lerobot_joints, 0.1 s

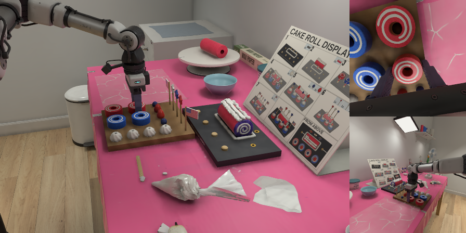R joints -87 99 102 119 -92 -75 -30, 611 208 795, 0 0 -100, 2 100 0, 58. Torso joints 580. Base. Camera 455 -801 1280, 24 86 -46, 96 -28 -1
{"j1.pos": -87.2, "j2.pos": 99.0, "j3.pos": 102.1, "j4.pos": 118.9, "j5.pos": -92.1, "j6.pos": -74.8, "j7.pos": -29.5, "grip.pos": 52, "t1.pos": 580.2, "forward.pos": 0.0, "left.pos": 0.0, "turn_left.pos": 0.0}

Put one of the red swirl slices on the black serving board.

{"j1.pos": -87.2, "j2.pos": 99.0, "j3.pos": 102.1, "j4.pos": 118.9, "j5.pos": -92.1, "j6.pos": -74.9, "j7.pos": -29.5, "grip.pos": 51, "t1.pos": 580.2, "forward.pos": 0.0, "left.pos": -0.1, "turn_left.pos": 0.0}
